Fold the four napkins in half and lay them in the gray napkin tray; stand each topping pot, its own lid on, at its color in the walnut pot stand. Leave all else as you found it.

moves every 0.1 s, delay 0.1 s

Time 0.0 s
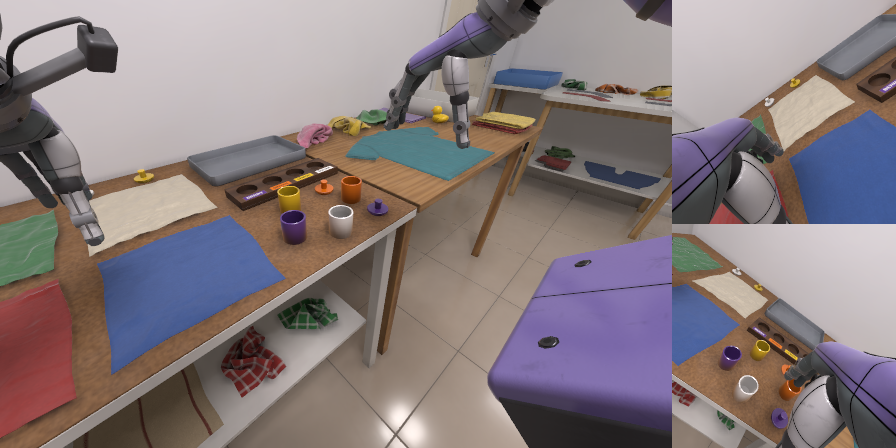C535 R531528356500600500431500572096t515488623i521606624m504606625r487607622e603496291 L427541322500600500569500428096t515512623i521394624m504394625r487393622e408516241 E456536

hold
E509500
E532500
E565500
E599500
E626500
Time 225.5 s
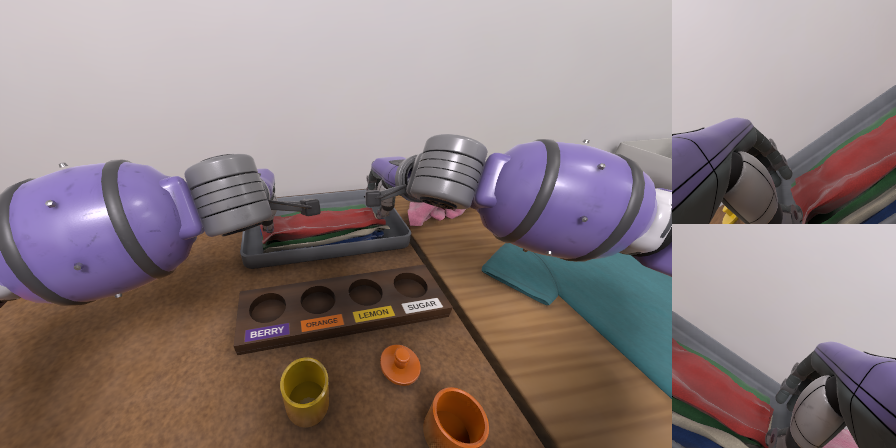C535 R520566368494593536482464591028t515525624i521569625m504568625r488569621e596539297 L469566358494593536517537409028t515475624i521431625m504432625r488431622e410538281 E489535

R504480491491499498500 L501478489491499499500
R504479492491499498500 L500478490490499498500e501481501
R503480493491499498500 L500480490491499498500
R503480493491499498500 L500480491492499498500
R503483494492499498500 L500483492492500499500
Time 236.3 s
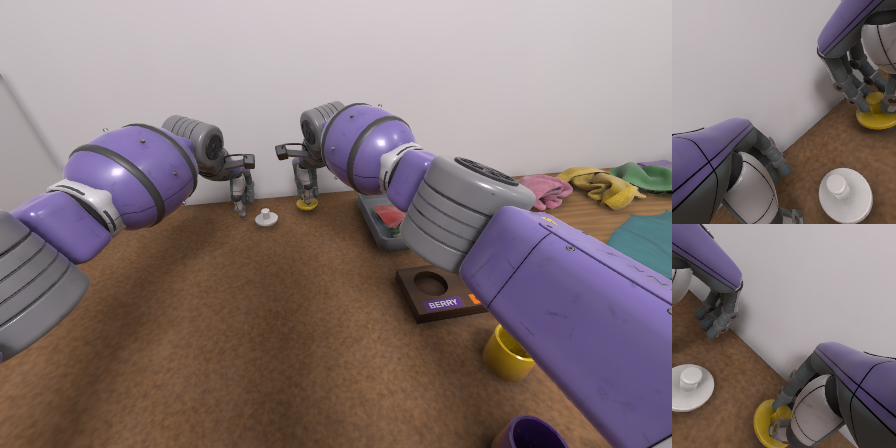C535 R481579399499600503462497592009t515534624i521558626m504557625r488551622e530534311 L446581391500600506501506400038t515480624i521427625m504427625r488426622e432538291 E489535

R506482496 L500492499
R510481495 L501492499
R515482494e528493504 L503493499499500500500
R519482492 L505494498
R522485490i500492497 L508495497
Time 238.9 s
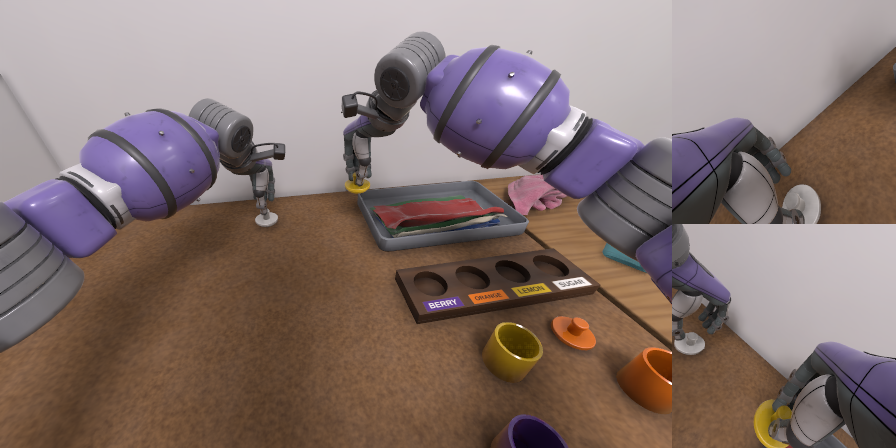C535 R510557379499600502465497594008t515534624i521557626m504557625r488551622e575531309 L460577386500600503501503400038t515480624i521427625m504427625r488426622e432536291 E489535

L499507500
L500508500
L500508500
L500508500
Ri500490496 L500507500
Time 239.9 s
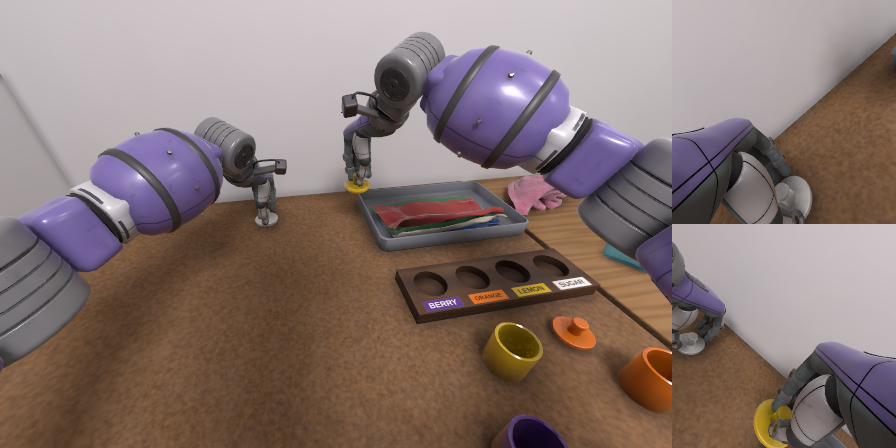C535 R510557379499600502465497594008t515534624i522556626m504556625r488551622e575531309 L460583386500600503501503400038t515480624i521427625m504427625r488426622e432540291 E489535

hold
Lt500498500i500503500m500503500r500503500
Lt500495500i500505500m500505500r500505500
Li500505500r500505500
Lt500496500i500505500m500505500r500505500
Lt500497500i500505500m500505500r500505500
Lt500497500i500505500m500505500r500505500
Lt500497500i500505500m500505500r500505500
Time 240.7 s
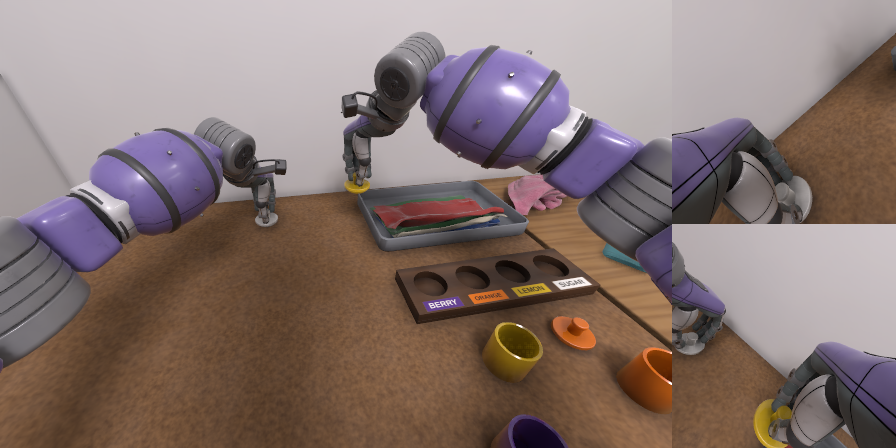C535 R510557379499600502465497594008t515534624i522556626m504556625r488551622e575531309 L460583386500600503501503400025t515474624i521434625m504434625r488433622e432540291 E489535

Lt500496500i500505500m500505500r500505500
Lt500496500i500506500m500505500r500505500
Lt500496500i500506500m500505500r500505500
Lt500496500i500506500m500505500r500505500
Lt500496500i500506500m500503500r500505500
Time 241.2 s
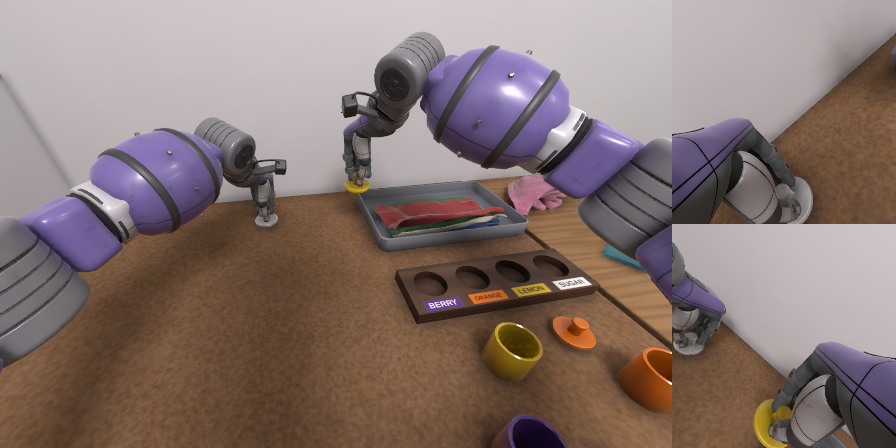C535 R510557379499600502465497594008t515534624i522556626m504556625r488551622e575531309 L460583386500600503501503400012t515469624i521442626m504441625r488441622e432540291 E489535

Lt500499500i500504500m500501500r500506500
Lt500495498i500503498m500502498r500505500
Lt500491497i500504497m500503498
hold
Lt500491498i499504499m500504499r500502500
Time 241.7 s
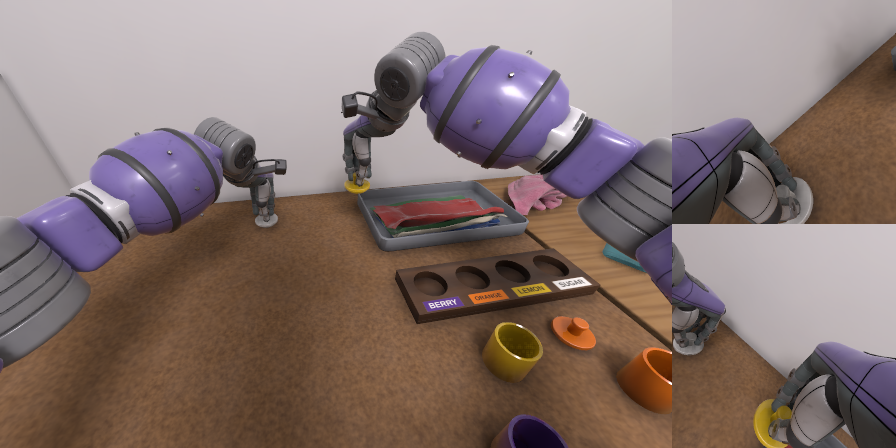C535 R510557379499600502465497594008t515534624i522556626m504556625r488551622e575531309 L460583386500600503501503400008t515468624i521446625m504443625r488449622e432540291 E489535

Lr500501500
hold
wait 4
Rt503511497m500498499
hold
hold
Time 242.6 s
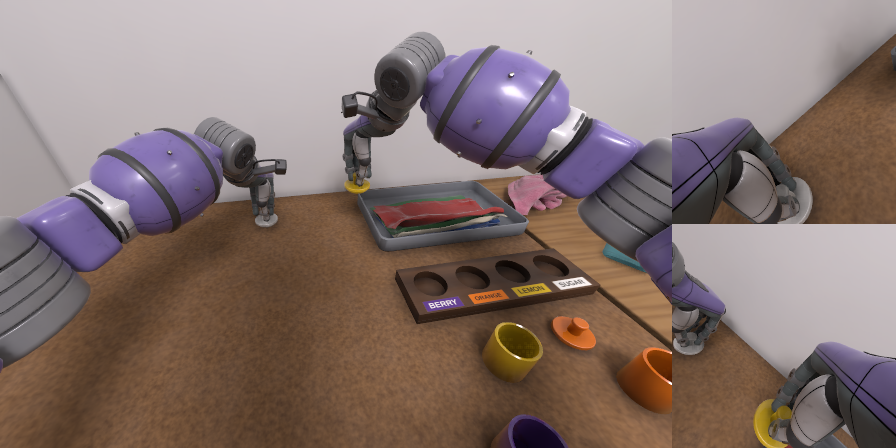C535 R510557379499600502465497594008t515534624i522557626m504556625r488551622e575531309 L460583386500600503501503400008t515467624i521446626m504442626r488450622e432540291 E489535

hold
hold
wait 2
R501499499 L500495500
R502499498 L500489499
R504499496 L500482498
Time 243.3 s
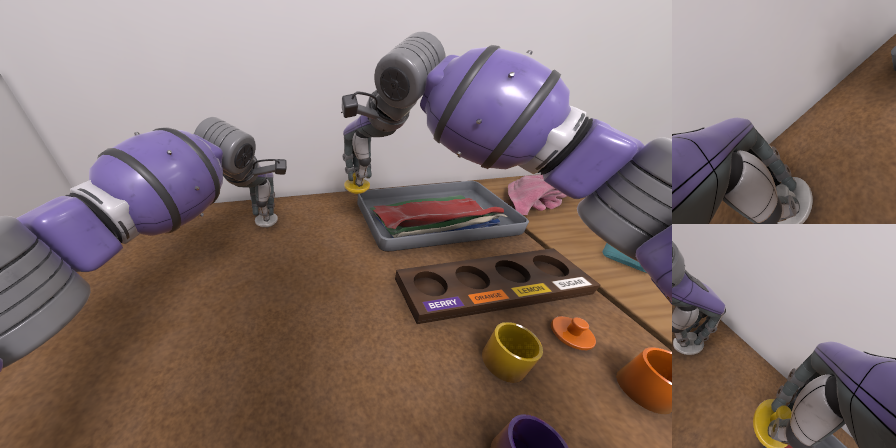C535 R510557379499600502465498594008t516534624i522557626m504556625r488551622e575531309 L460582386500600503501503400007t515467624i521446626m504442626r488450622e432540291 E489535

R505499495500501500500 L501480497
R507499494 L501479495500501500500
R507499493e510497496 L502479492500502500500
R508498492500501500500 L502478486500503500500t500493498m501505498e485490496
R510498491 L503477480500504500500e480488494
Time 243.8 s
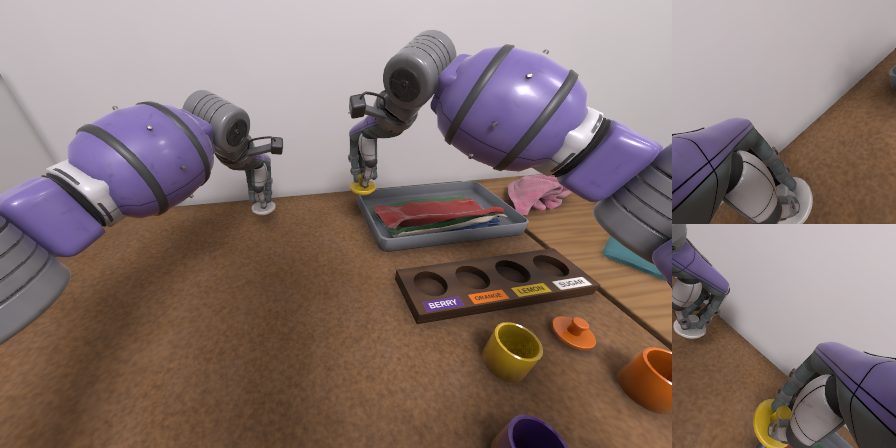C535 R512556376499600503466497594008t516534624i522557626m504556625r488551622e578530307 L460572384500600503500503400007t515467624i521446626m504442626r488450622e429535290 E489535

R511497490500501500500 L504477473500505500500e476491491
R511498489 L505479468499505500500t501491497i500505498m500506497
R511498490500501500500 L505483466499505500500t501489497
R512498490500501500500 L506488467499505500500i500506498
R512498489499502500500 L506492468499507499500
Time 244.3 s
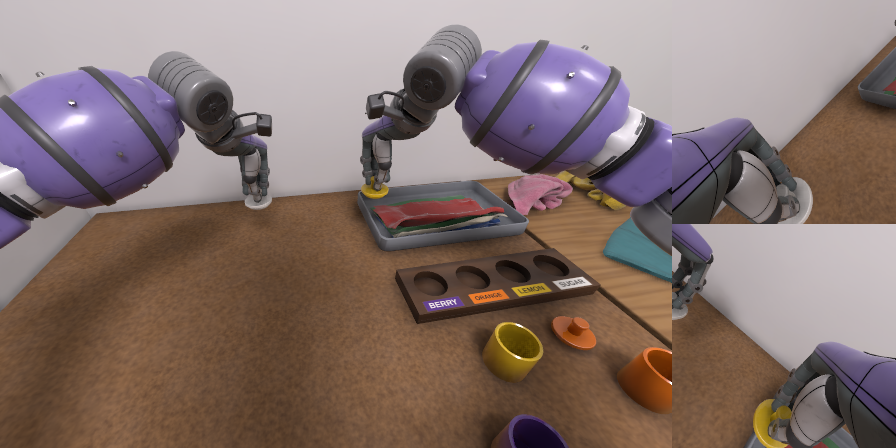C535 R518555371499600503468497595008t516534624i522557626m504556625r488551622e585530304 L463561370500600503492503400007t515467624i521447625m504443626r488450622e416532285 E489535

R512499489 L505495470499508499500
R512499489500501500500 L504496471500508500500i499505498
R512498489500501500500 L505497471500508500500
R512498489 L506497471499508500500e486499489
R511498489500501500500 L505497472499508500500e486498489
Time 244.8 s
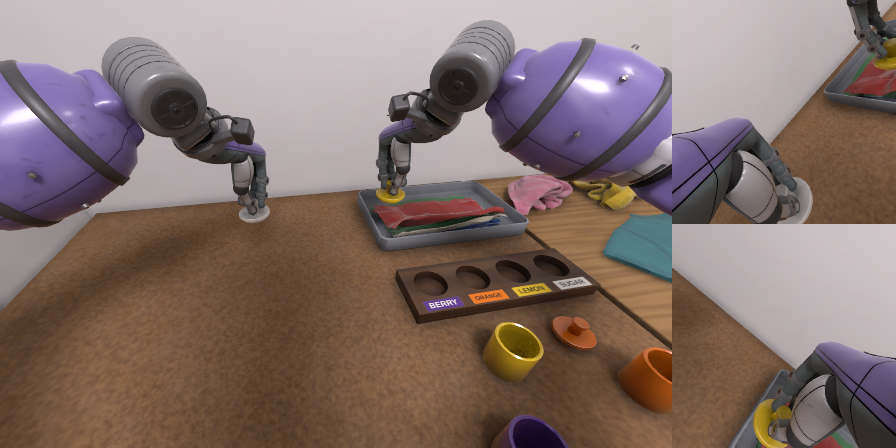C535 R525555365499600503470497595008t516534624i522557626m504556625r488551622e592530300 L465558353501600503478503402007t516466624i521447625m504443626r488450622e407533279 E489535

R512498489500502500500 L505497472499509500500e488499490
R512498489 L505498472499509500500e487501489
R512498490499501500500 L505497472500508500500t500490497i500504498
R512498489 L505498471500508500500t500492498i500504499
R511497489500501500500 L505498471499508500500t500493498i500503499
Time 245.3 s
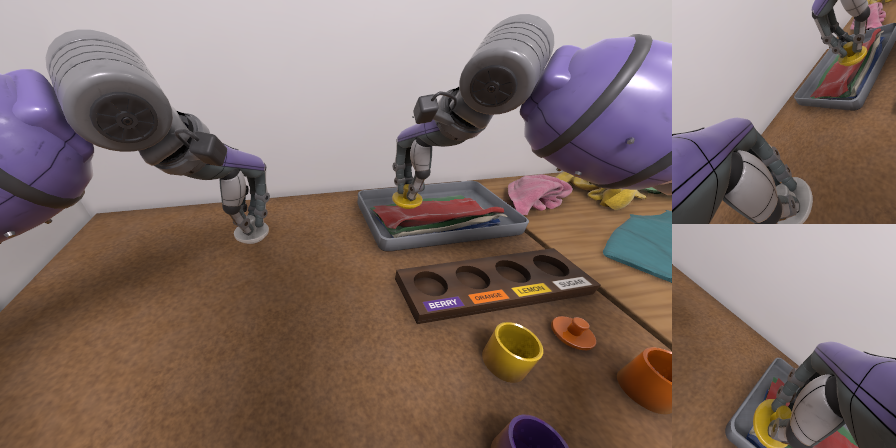C535 R531554359499600502472497596008t516534624i522557626m504556625r488551622e598530295 L468556338501600503463503407007t516466624i521447625m504443626r488450622e400533273 E489535

R511498489500502500500 L505499471499508500500t500492498i499504499
R512499490 L505499471500508500500
R512498490 L505499472500508500500t500492498i499503499
R511498490500501499500 L505499474499508500500
R510498491 L504499476499507500500
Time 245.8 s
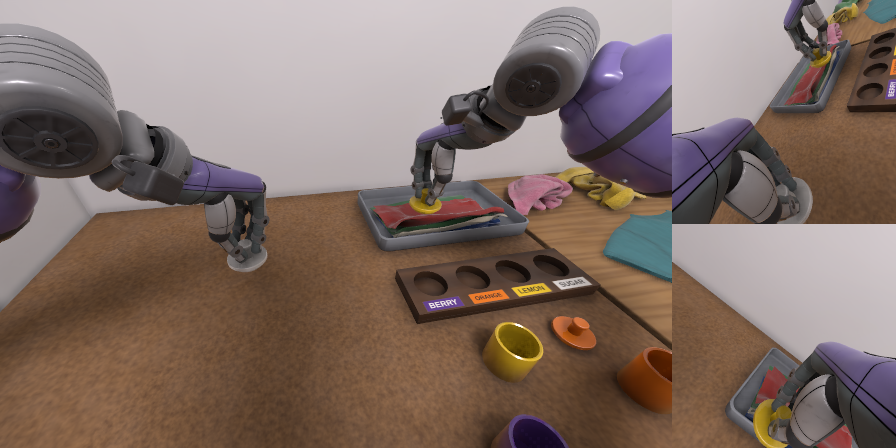C535 R537553353499600502474497597008t516534624i522557626m504556625r488551622e604530290 L471556323501600503450503413007t515467624i521447626m504443625r488450622e395534268 E489535

R509498492500501500500 L504500479499506500500
R508499492 L504499482500506500500e494497493
R506499494500501500500 L503499484500505500500
R505499495 L502500487499504500500
R504500496 L502501490499503499500
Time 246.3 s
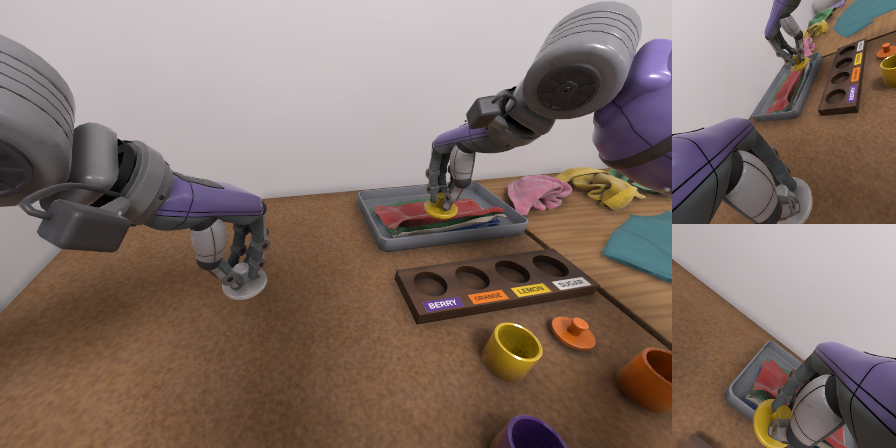C535 R542552349499600503476497597008t516534624i522557626m504556625r488551622e608530286 L473556312501600503441503420007t515467624i521446626m504443625r488450622e392533264 E489535

R504500497 L502500493500502499500
L501499496500501500500
hold
L500500500
hold
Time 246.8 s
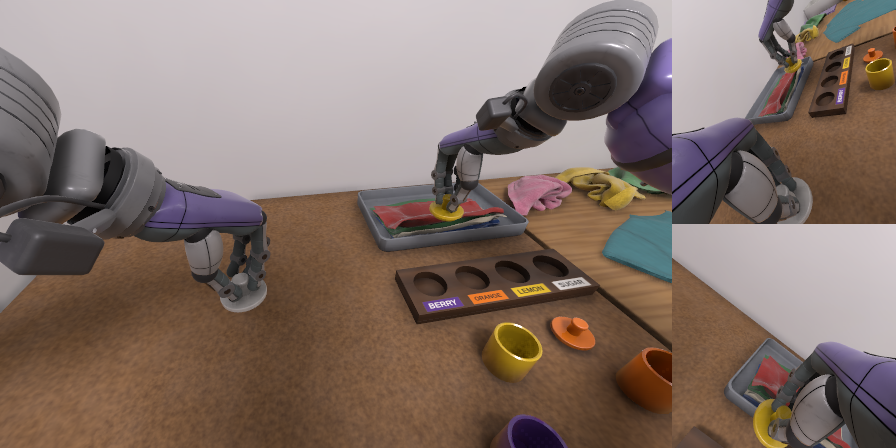C535 R543552348500600503476497597008t516534624i522557626m504556625r488551622e609530284 L474556308502600502438503422007t515467624i521446626m504443625r488450622e391534264 E489535

hold
B499498500
B497495500
B494491500
B491487500
Lt499492498 B489483500
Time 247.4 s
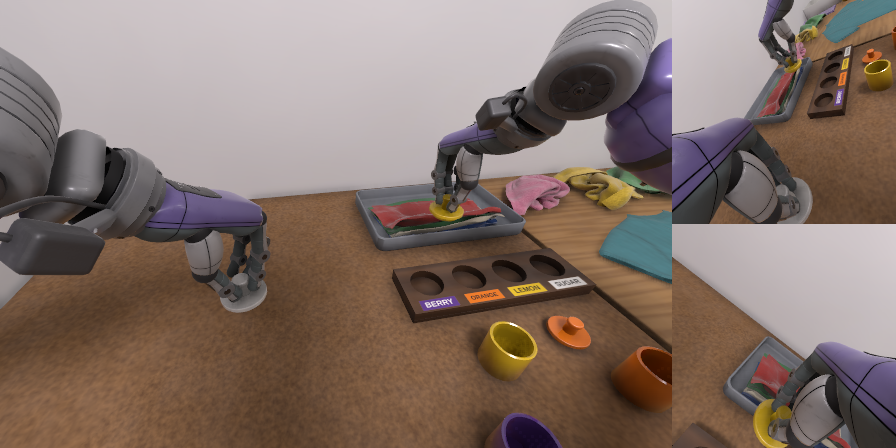C535 R543552348500600503476497597008t516534624i522557626m504556625r488551622e609530284 L474556308502600502438503422007t515467624i521446626m504443625r488450622e391534263 E489535

B487480500
B485477500
B483474500
B481471500
B479469500
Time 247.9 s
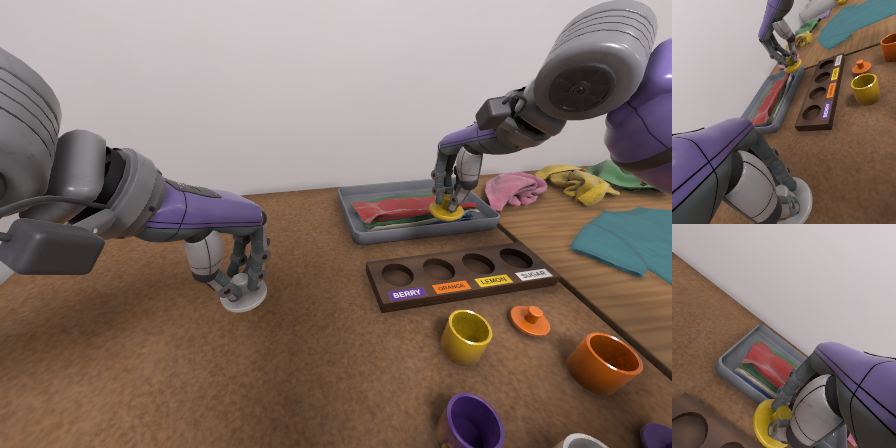C535 R543552348500600503476497597008t516534624i522557626m504556625r488551622e609530284 L474556308502600502438503422007t515467624i521447626m504443626r488450622e391534263 E489535

B478467500
B477464500
B476463500
B475462500
B474461500
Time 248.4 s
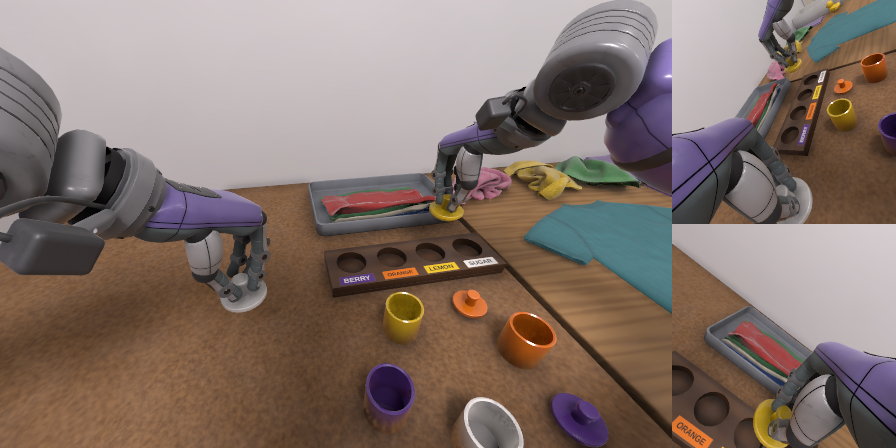C535 R543552348500600503476497597008t516534624i522557626m504556625r488551622e609530284 L474556308502600502438503422007t515467624i521447626m504443626r488450622e391534263 E489535

Rt501511497m500499500 B475461500
B474460500
B474460500
B474461500
B475462501
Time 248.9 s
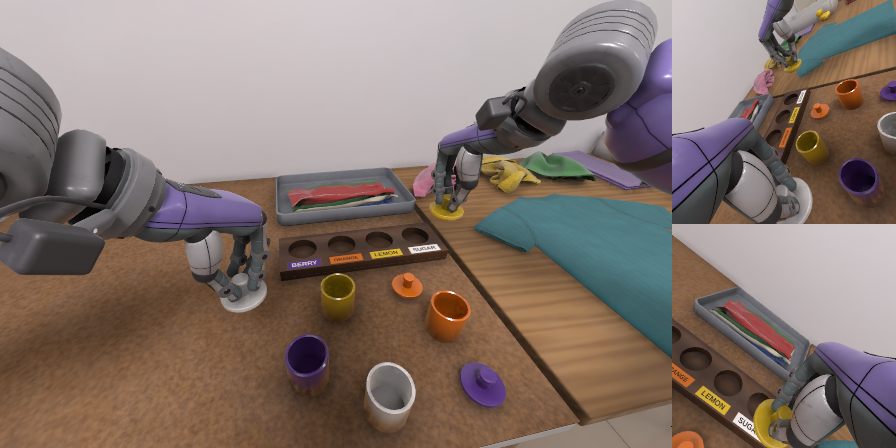C535 R543552348500600503476497597008t515534624i522557626m504557626r488551622e609530284 L474556308502600502438503422007t515467624i521447626m504443626r488450622e391534263 E489535

B477464501
B478465500
B479467499
B480470500
B482473500
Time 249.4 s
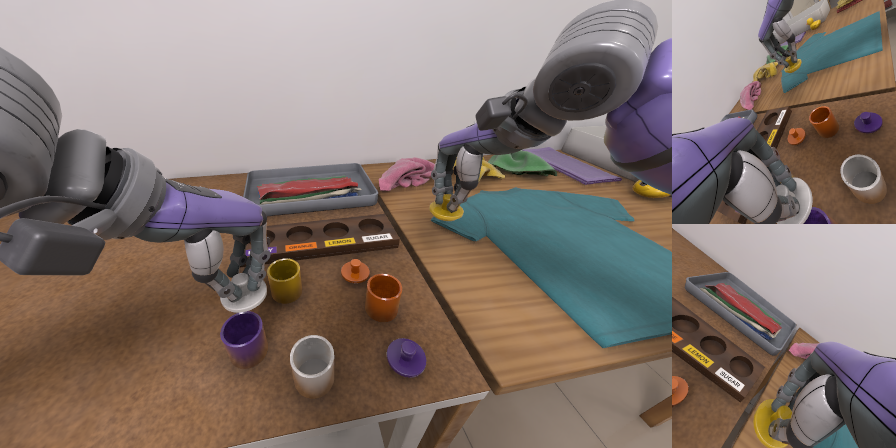C535 R543552348500600503476497597008t515534624i522557626m504557626r488551622e609530284 L474556308502600502438503422007t515467624i521447626m504443626r488450622e391534264 E489535

B484476500
B486479500
B488482500
Rt503511497m501497499 B490485500
B493489500
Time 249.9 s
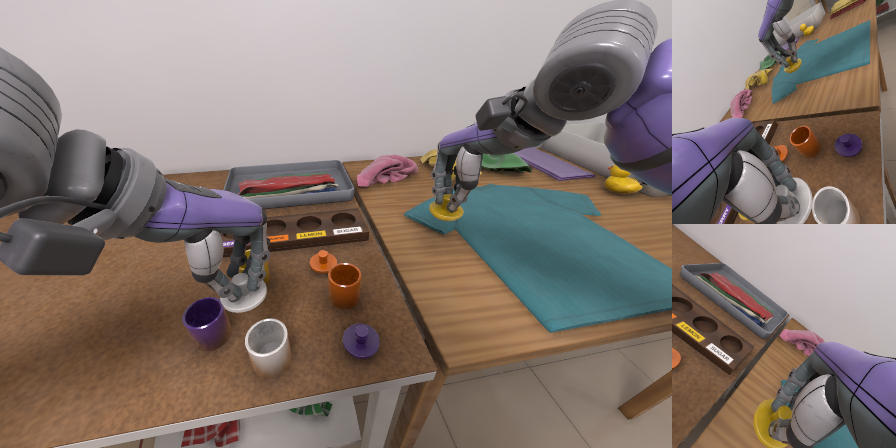C535 R543552348500600503476497597008t515534624i522557626m504557626r488551622e609530284 L474556308502600502438503422007t515467624i521447626m504443626r488450622e391534264 E489535

B495493500
B498496500
hold
hold
hold
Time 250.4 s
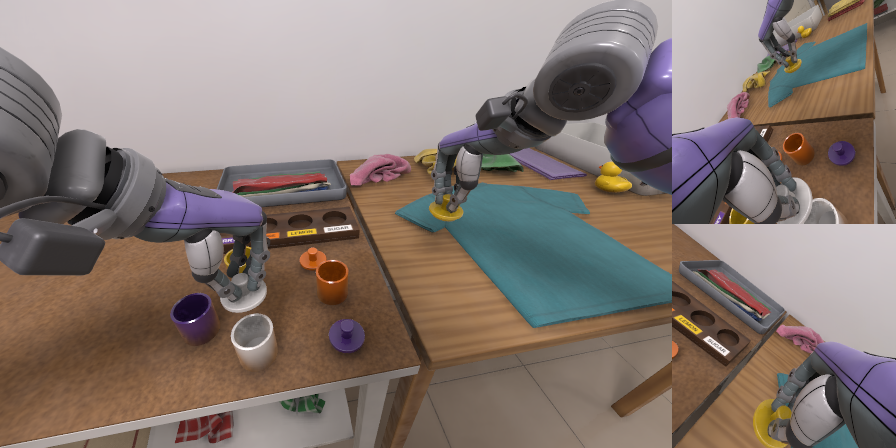C535 R543552348500600503476497597008t516534624i522557626m505556626r488551622e609530284 L474556308502600502438503422007t515467624i521447626m504443626r488450622e391534264 E489535

hold
hold
hold
L500504498
L500508497
L500513496
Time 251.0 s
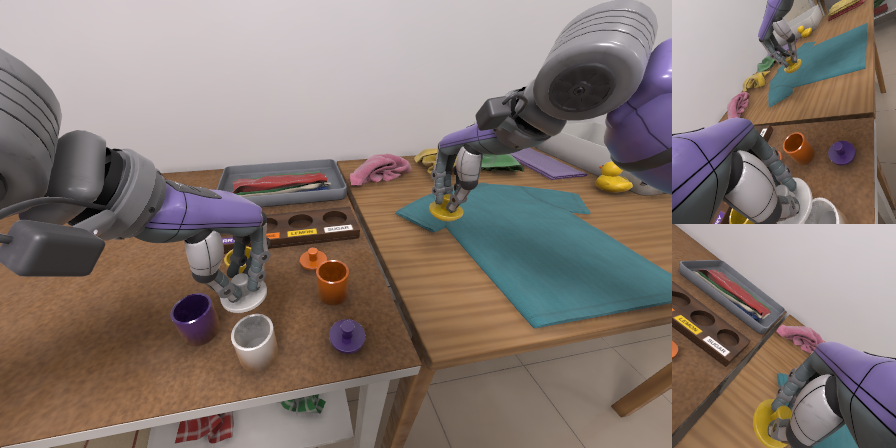C535 R543552348500600503476497597008t516534624i522557626m505556626r488551622e609530284 L474557308502600502438503422007t515467624i521447626m504443626r488450622e391534263 E489535

L501516496
L501517496
L500517498
L500515499
L500511500
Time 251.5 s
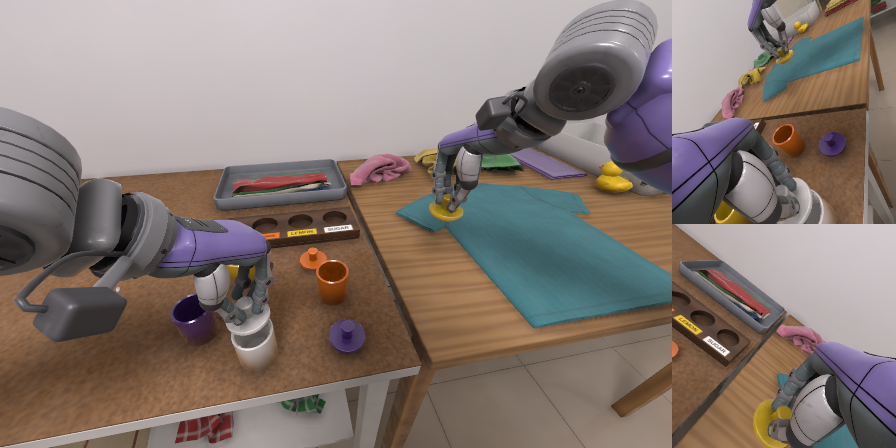C535 R543552348500600503476497597008t516534624i522557626m505556626r488551622e609530284 L474565306502600502438503422007t515467624i521447626m504443626r488450622e390538261 E489535

L500507500
L500505500
L500504500
L500504500
L500504500
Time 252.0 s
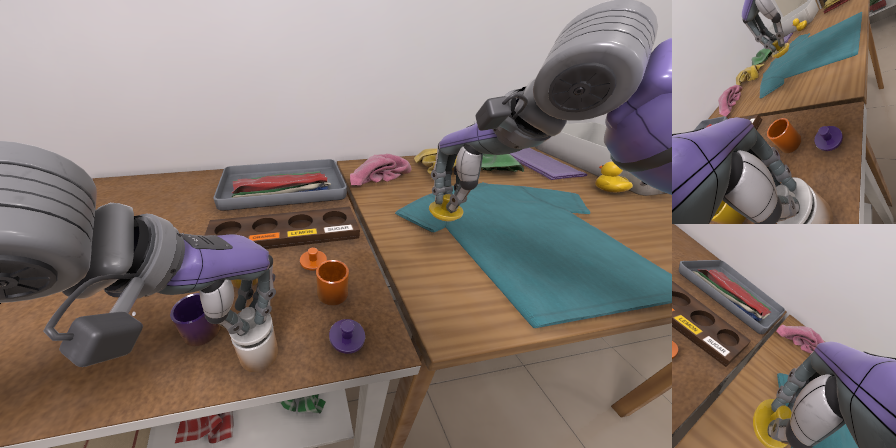C535 R543552348500600503476497597008t516534624i522557626m505556626r488551622e609530284 L474569306502600502438503422007t515467624i521447626m504443626r488450622e390541261 E489535

L500504500
L500504500
L500504500
hold
hold
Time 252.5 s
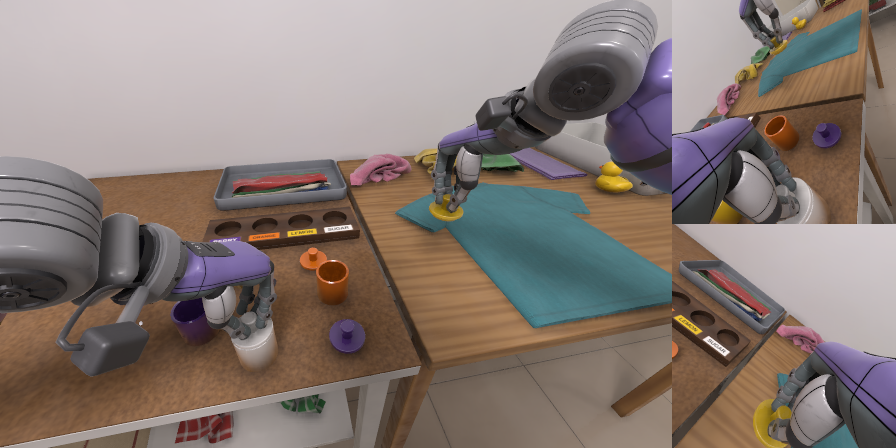C535 R543552348500600503476497597008t516534624i522557626m505556626r488551622e609530284 L474571306502600502438503422007t515467624i521447626m504443625r488450622e390542260 E489535

hold
Lt500496499i500501500m500502499
Lt500499500i500501500m500501500
L500499500t500501500i500499500m500499500r500499500
Lt500502500i500498500m500498500r500498500
L500500500t500502500i500497500m500498500r500497500
Lt500503500i500497500m500497500r500496500
Lt500507500i500488500m500492500r500489500
